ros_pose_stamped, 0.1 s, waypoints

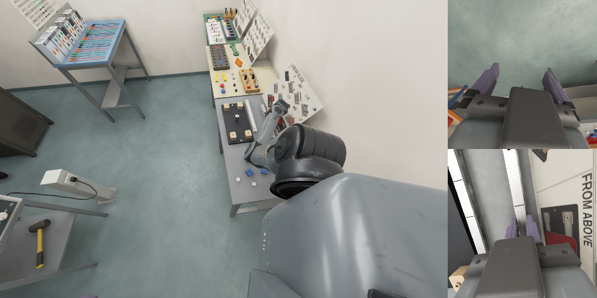R 26 -809 876, 13 -35 -93, -94 -34 0, 20. L 579 275 968, 0 0 -100, 0 -100 0, 94. Base. Head -77 60. Camera 175 -65 1674, 11 -49 -87, -98 -22 0
right_pose: {position: {x: 0.0264, y: -0.8094, z: 0.8757}, orientation: {x: 0.804, y: -0.564, z: 0.157, w: 0.108}}
right_gripper: {position: 0.0197}
left_pose: {position: {x: 0.5795, y: 0.2748, z: 0.9684}, orientation: {x: -1.000, y: 0.000, z: 0.000, w: 0.000}}
left_gripper: {position: 0.0940}
base: {forward: 0.0000, left: 0.0000, turn_left: 0.000}
head: {pan: -1.350, tilt: 1.050}

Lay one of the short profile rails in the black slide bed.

right_pose: {position: {x: 0.0263, y: -0.8094, z: 0.8787}, orientation: {x: 0.804, y: -0.565, z: 0.153, w: 0.106}}
right_gripper: {position: 0.0000}
left_pose: {position: {x: 0.5792, y: 0.2750, z: 0.9687}, orientation: {x: -1.000, y: 0.000, z: 0.000, w: 0.000}}
base: {forward: -0.0003, left: 0.0007, turn_left: 0.000}
head: {pan: -1.349, tilt: 1.051}
